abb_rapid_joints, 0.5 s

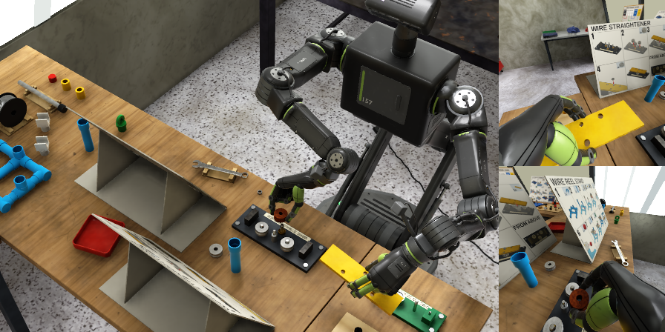R joints 103 0 -101 79 -115 109 -10, 568 -12 87, 56 5 -83, 8 -100 -1, 18, tips 15 23 124, 15 68 126, 6 44 65, -10 40 58, -21 41 53. L joints 66 36 -22 70 66 -84 23, 635 276 132, 0 -54 -84, -100 0 0, 51, tips 15 -15 124, 24 -81 126, 6 -81 126, -10 -43 56, -22 -41 51. Torso joints 316. Base. Camera 1496 658 1497, -52 -44 -73, -63 78 -2
T_ROB_R: MoveAbsJ [102.7,0.0,-101.1,79.1,-115.5,109.3,-9.9], vmax, fine, tool0;
T_ROB_R: g_MoveTo 18.0;
T_ROB_R: Set_thumb [15.0,23.0,124.3];
T_ROB_R: Set_index [15.3,68.2,125.6];
T_ROB_R: Set_middle [6.2,43.7,65.3];
T_ROB_R: Set_ring [-9.6,40.4,58.0];
T_ROB_R: Set_little [-21.5,40.5,52.6];
T_ROB_L: MoveAbsJ [66.0,36.2,-21.7,70.2,66.3,-83.9,23.3], vmax, fine, tool0;
T_ROB_L: g_MoveTo 51.1;
T_ROB_L: Set_thumb [15.1,-14.8,124.5];
T_ROB_L: Set_index [23.6,-80.6,125.7];
T_ROB_L: Set_middle [6.4,-81.1,125.6];
T_ROB_L: Set_ring [-10.3,-42.6,55.7];
T_ROB_L: Set_little [-21.9,-41.3,50.8];
Set_torso [316.3];
Set_base [0.0,0.0,0.0];

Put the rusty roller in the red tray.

T_ROB_R: MoveAbsJ [113.8,18.5,-102.3,95.3,-114.4,95.6,-28.5], vmax, fine, tool0;
T_ROB_R: g_MoveTo 3.0;
T_ROB_R: Set_thumb [16.3,37.4,121.2];
T_ROB_R: Set_index [17.4,54.2,122.3];
T_ROB_R: Set_middle [6.2,44.7,62.8];
T_ROB_R: Set_ring [-10.5,41.6,56.8];
T_ROB_R: Set_little [-21.5,41.6,51.4];
T_ROB_L: MoveAbsJ [66.1,36.3,-21.7,70.2,66.3,-84.0,23.2], vmax, fine, tool0;
T_ROB_L: g_MoveTo 36.3;
T_ROB_L: Set_thumb [18.0,-46.8,116.4];
T_ROB_L: Set_index [22.9,-63.9,122.5];
T_ROB_L: Set_middle [6.1,-64.9,121.9];
T_ROB_L: Set_ring [-10.4,-42.8,55.3];
T_ROB_L: Set_little [-21.4,-40.9,51.8];
Set_base [0.0,0.1,0.0];
